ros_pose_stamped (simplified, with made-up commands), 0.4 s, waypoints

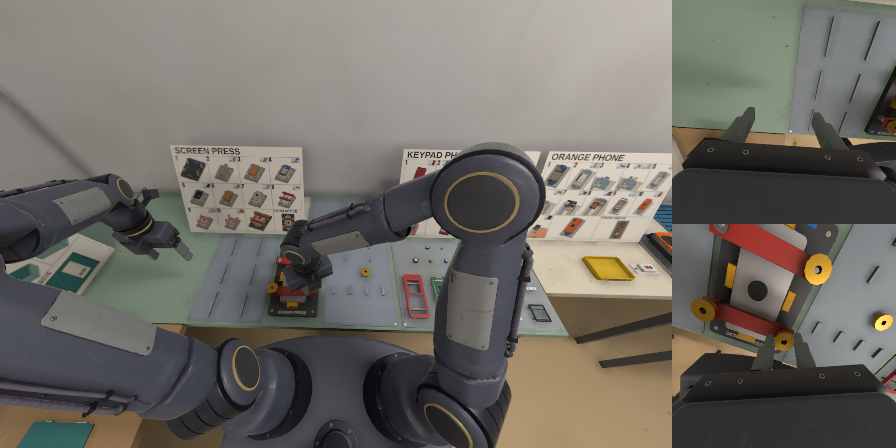R 291 79 69, -1 0 -100, 47 -88 0, 27. L 336 456 141, -1 0 -100, 0 -100 0, 82. Base. Camera 47 4 664, 62 2 -79, 3 -100 0
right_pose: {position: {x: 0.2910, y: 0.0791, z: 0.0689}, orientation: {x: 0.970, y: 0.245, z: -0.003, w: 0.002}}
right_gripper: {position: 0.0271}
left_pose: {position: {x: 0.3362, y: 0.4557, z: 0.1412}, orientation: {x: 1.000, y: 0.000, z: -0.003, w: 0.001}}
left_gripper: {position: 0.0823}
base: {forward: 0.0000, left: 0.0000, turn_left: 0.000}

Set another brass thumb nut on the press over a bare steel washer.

right_pose: {position: {x: 0.2909, y: 0.0792, z: 0.0674}, orientation: {x: 0.970, y: 0.242, z: -0.004, w: 0.002}}
right_gripper: {position: 0.0421}
left_pose: {position: {x: 0.3361, y: 0.4558, z: 0.1412}, orientation: {x: 1.000, y: 0.000, z: -0.003, w: 0.001}}
